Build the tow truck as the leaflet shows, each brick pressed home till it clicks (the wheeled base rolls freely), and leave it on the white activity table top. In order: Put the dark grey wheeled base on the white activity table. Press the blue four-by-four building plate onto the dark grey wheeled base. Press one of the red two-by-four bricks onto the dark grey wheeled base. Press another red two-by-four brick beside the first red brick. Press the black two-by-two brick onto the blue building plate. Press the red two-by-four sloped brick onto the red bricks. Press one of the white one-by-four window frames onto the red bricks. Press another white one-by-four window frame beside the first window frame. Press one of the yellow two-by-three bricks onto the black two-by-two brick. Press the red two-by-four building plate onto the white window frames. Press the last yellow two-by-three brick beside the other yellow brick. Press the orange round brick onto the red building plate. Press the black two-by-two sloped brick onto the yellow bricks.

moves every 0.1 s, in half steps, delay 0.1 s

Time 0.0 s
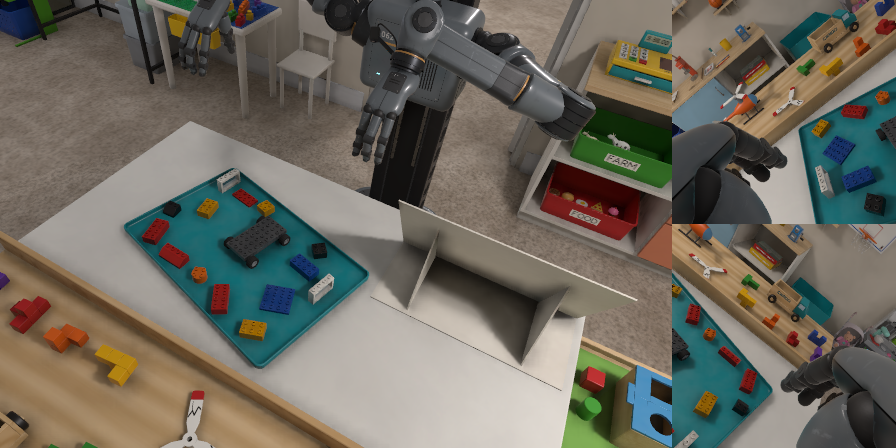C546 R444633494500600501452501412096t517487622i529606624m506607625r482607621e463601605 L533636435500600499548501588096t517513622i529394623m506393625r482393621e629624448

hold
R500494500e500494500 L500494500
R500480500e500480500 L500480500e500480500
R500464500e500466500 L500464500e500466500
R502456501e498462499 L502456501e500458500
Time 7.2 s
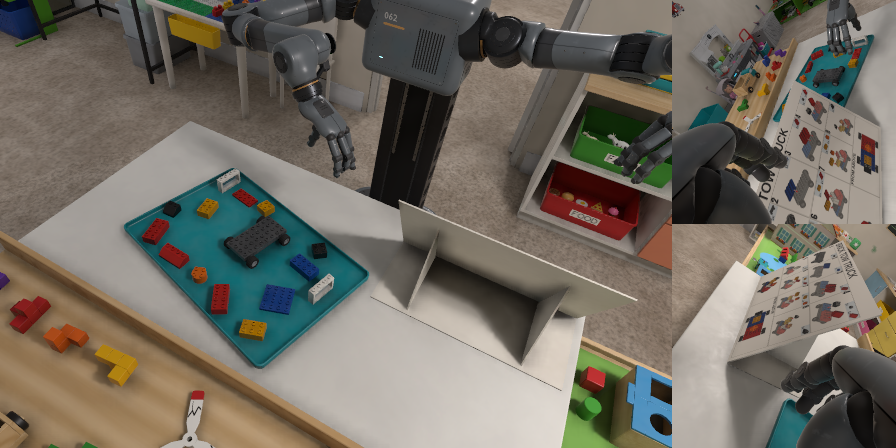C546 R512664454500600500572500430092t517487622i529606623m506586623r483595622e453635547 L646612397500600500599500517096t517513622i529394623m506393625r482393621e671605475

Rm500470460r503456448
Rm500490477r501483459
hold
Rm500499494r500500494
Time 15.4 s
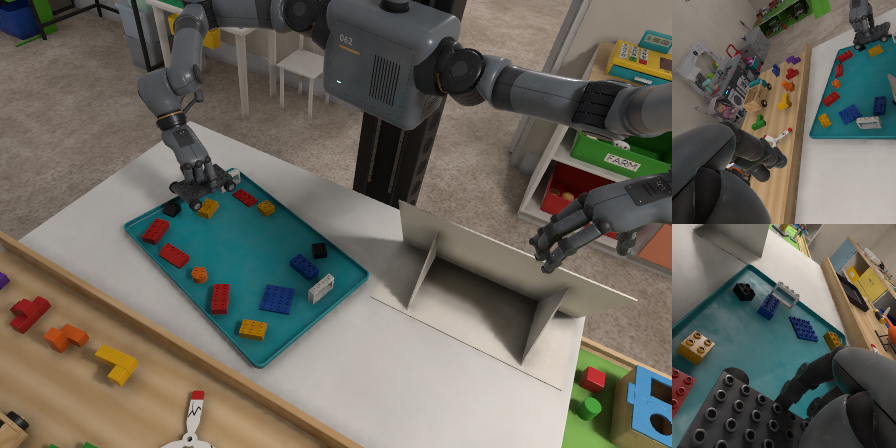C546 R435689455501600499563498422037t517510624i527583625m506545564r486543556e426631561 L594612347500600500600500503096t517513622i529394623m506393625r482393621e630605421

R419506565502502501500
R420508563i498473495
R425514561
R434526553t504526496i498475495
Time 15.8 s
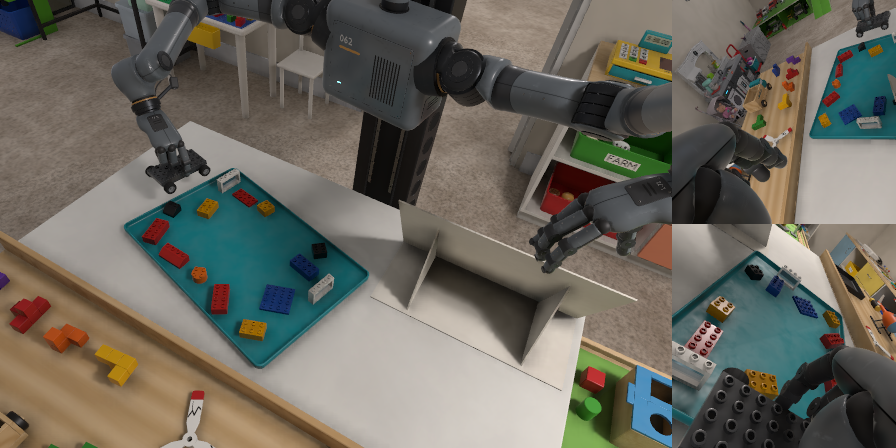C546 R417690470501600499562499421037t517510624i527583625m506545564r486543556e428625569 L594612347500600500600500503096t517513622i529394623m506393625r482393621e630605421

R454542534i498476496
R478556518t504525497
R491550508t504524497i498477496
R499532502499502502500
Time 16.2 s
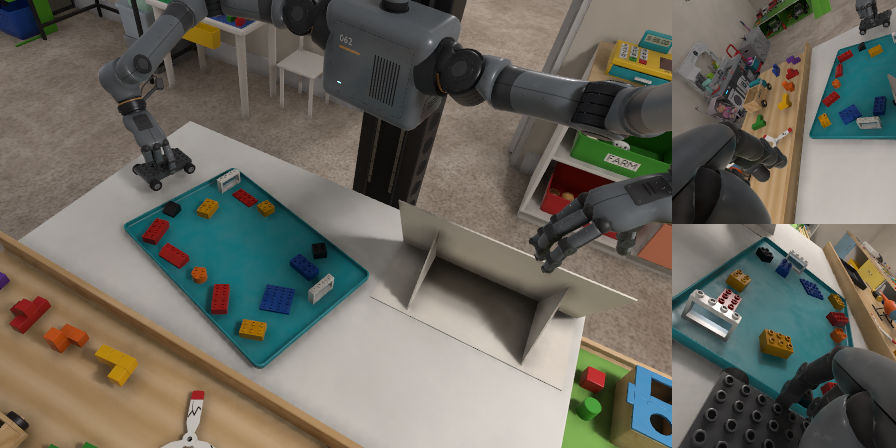C546 R407699478501600499562498421037t517510624i527583625m506545564r486543556e429628570 L594612347500600500600500503096t517513622i529394623m506393625r482393621e630605421

R502520501
R502516501
R500510500
Rt504526496i498476496
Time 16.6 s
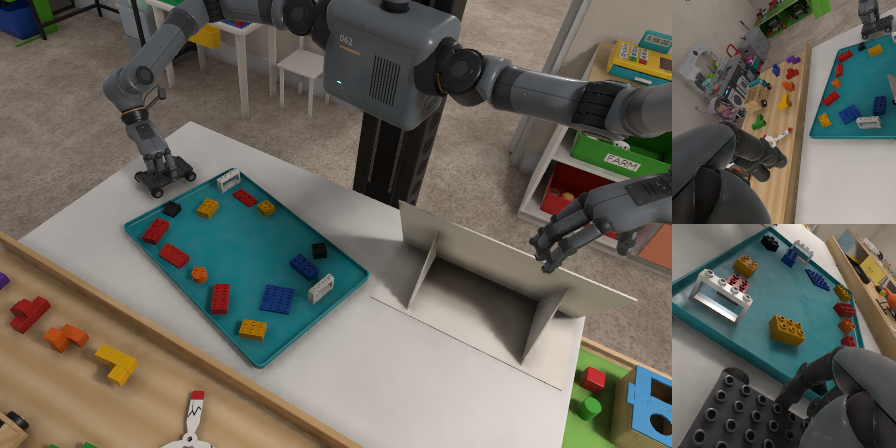C546 R407705478501600499561499421038t517510624i527583625m506545564r486543556e429631570 L594612347500600500600500503096t517513622i529394623m506393625r482393621e630605421

hold
hold
R500500500
Rt503520498i498481498e499494497
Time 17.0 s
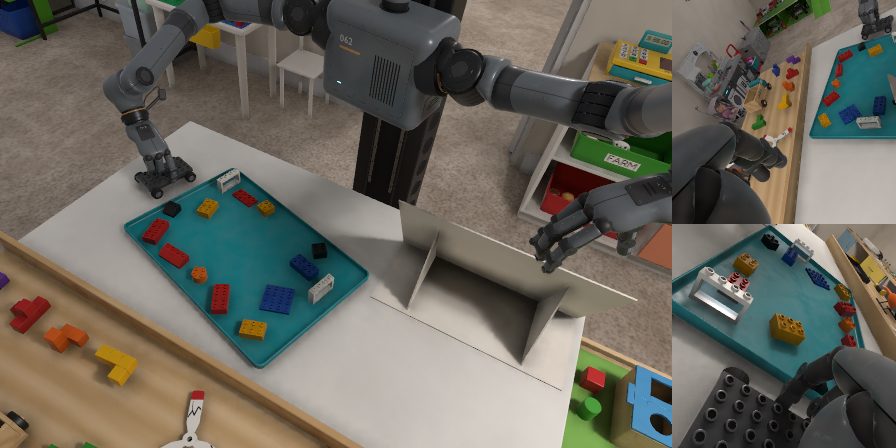C546 R407705478501600499561499421038t517510624i527583625m506545564r486543556e429631570 L594612347500600500600500503096t517513622i529394623m506393625r482393621e630605421

Rt501507500i499493500
Rt500499500i500501500
Rt500499500i500501500
Rt500498500i500502500
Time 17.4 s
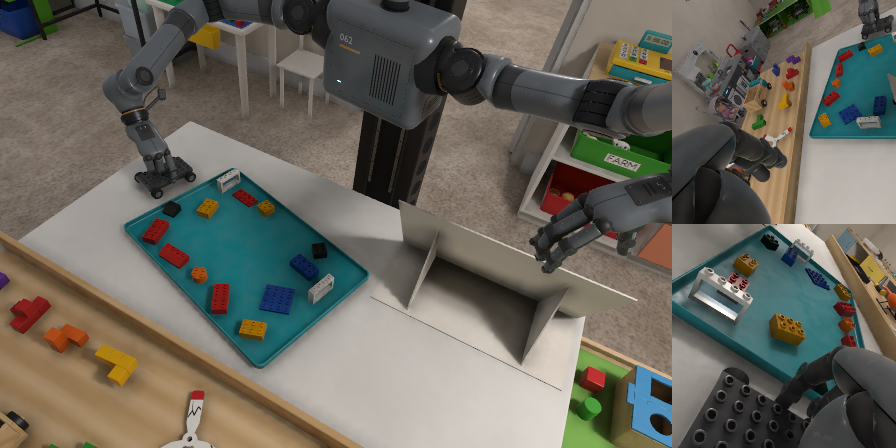C546 R407705478501600499561499421040t516508624i527584625m506545564r486543556e429630570 L594612347500600500600500503096t517513622i529394623m506393625r482393621e631604421

Rt500498500i500502500
Rt500494500i500505500m500500502r500499502
Rt501490500i501510500m500499505r500499505
Ri501508500m500498507r500497506
Rt500495500m500499507r500498506
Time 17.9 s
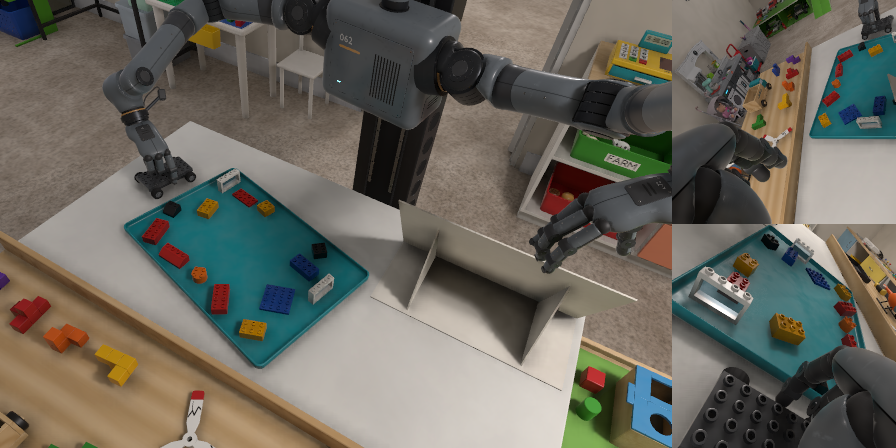C546 R407705478501600499561499421049t516502624i528590625m506545566r487542558e429630570 L594612347500600500600500503096t517513622i529394623m506393625r482393621e631604421

Rt500499500m500500506r500499505
Rr500500504
Rm500500503
hold
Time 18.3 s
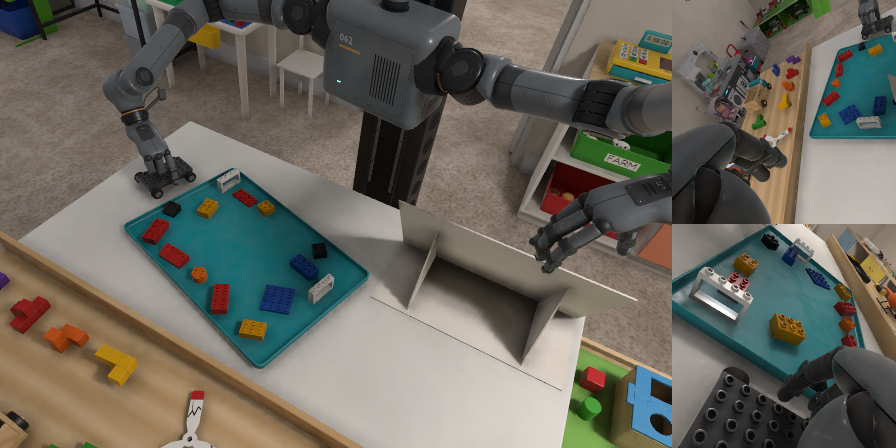C546 R407705478501600499561499421055t517497624i528595625m506544573r487540565e429630570 L594612347500600500600500503096t517513622i529394623m506393625r482393621e631604421

Rm500500501
R500496500
R500482500
R503468499
R515456484500496500500
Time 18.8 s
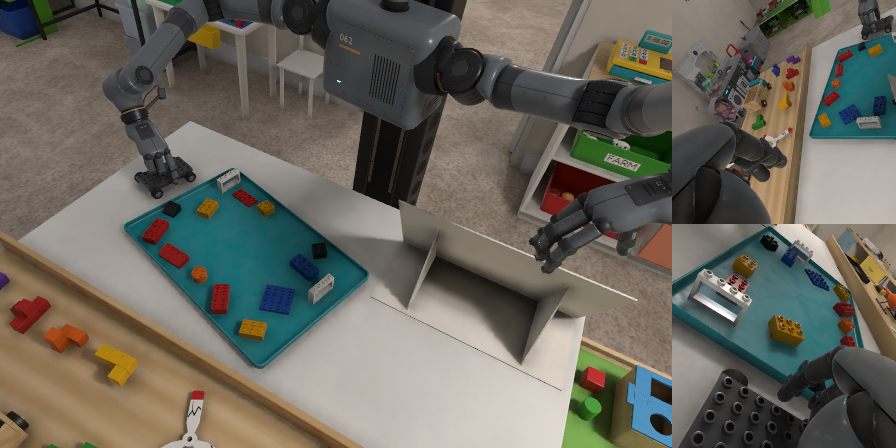C546 R407704478501600499561499421055t517498624i528595625m506544575r487540566e429629570 L594612347500600500600500503096t517513622i529394623m506393625r482393621e631604421

R531454466500494500500t500502500i500498500
R549470444500490500500t500508500i499492500
R562492429501488498500t500512500i499489500
R566500422501488498500t500511500i499489500
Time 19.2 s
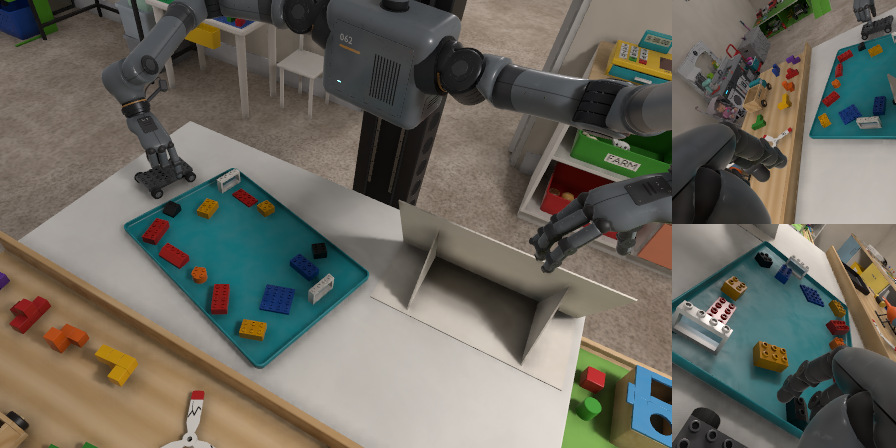C546 R413695471500600499565499424051t517500624i528592625m506544575r487540566e428629567 L594612347500600500600500503096t517513622i529394623m506393625r482393621e631604421

R568500423500486500500t500502500i500498500e487532441
R568500423498486499500t500511499i499489499m500500498r500500498e490530438
R568498423498488499500t500503500i500497500m500501500r500500501e493532433
R568500423500488500500r500500501e497532428
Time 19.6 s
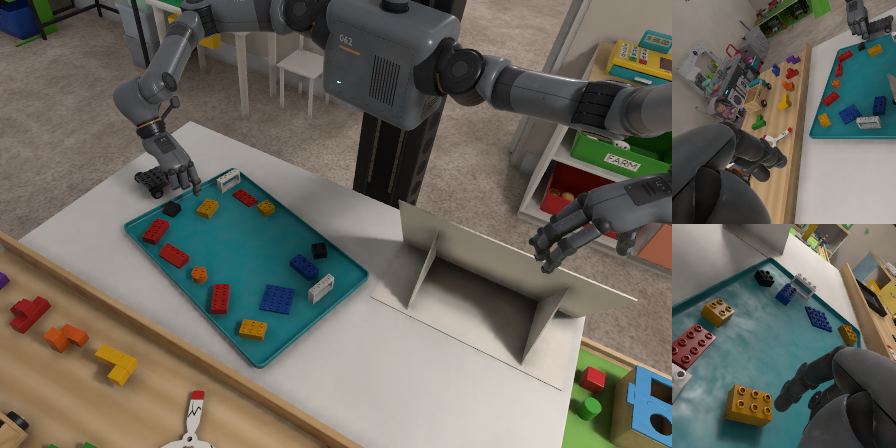C546 R428695454501600500572499431037t517510624i527583625m506544575r487540566e425637554 L594612347500600500600500503096t517513622i529394623m506393625r482393621e631605421

R568500423500486500500m500500501e501528423
R568500423498486499500
R568500423498488499500
R568500423498488499500
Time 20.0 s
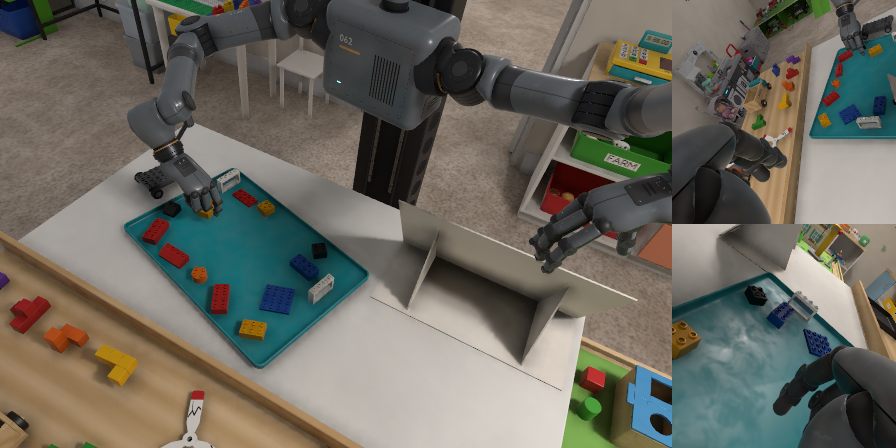C546 R443695436502600500579499439033t517512624i527580625m506544575r487540567e425643537 L594612347500600500600500503096t517513622i529394623m506393625r482393621e631605421

R568498423498486499500
R567500424500486500500
R568500423500488500500
R568498423497488501500
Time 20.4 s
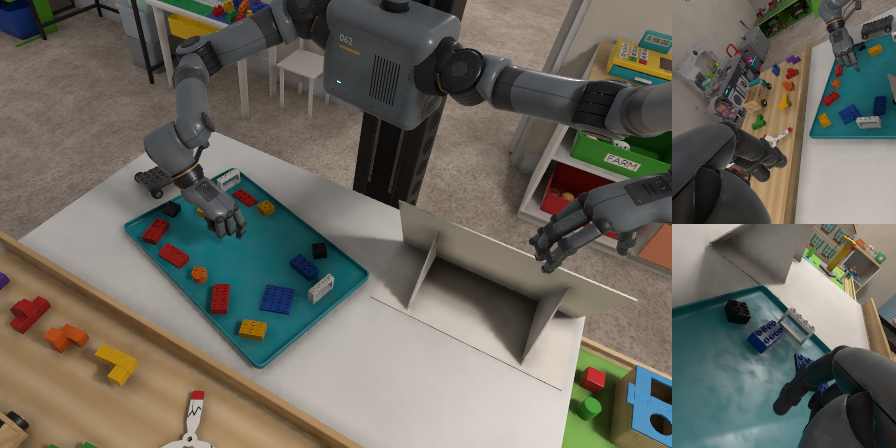C546 R458695419502600500585498447033t517512624i527580625m506544575r487540567e430647518 L594612347500600500600500503096t517513622i529394623m506393625r482393621e631605421

R569498425497486501500e541492414
R567498424498488499500e550488413
R568500423498488499500e560488414
R564500428498488499500e565482418
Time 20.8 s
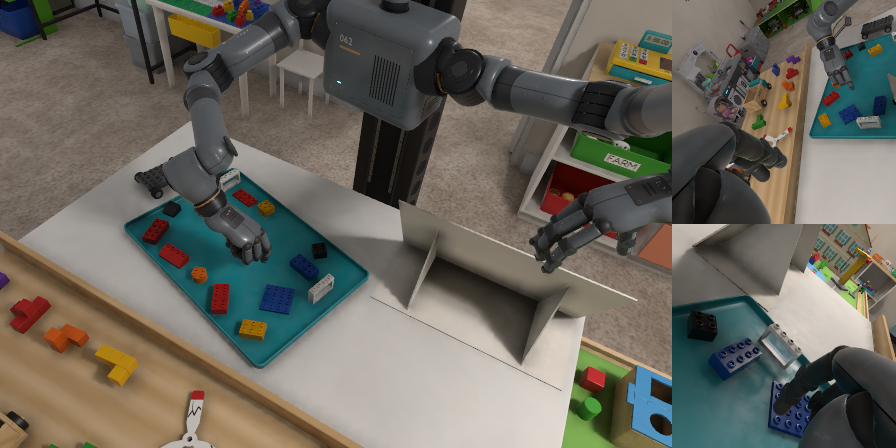C546 R473695402502600500590498456033t517512624i527580625m506544575r487540567e440646498 L594612347500600500600500503096t517513622i529394623m506393625r482393621e631605421

R557500436498490499500e567480426
R543500450498492499500e561484445
R528500469498494499500
R513498485
